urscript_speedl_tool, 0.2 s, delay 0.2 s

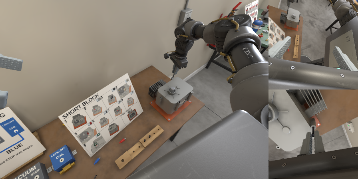R 265 590 644, -1 100 0, -35 0 94, 8. L -192 140 140, 78 56 26, 47 -26 -84, 110. Base. Camera 804, 0 77 64, 100 0 0

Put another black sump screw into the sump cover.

speedl(in_tool([0.001, -0.004, 0.097, 0.00, 0.00, 0.00]), a=5) # right
rq_move(255) # right
speedl(in_tool([0.000, 0.000, 0.000, 0.00, 0.00, 0.00]), a=5) # left
rq_move(0) # left
set_base([0.000, 0.000, 0.00])
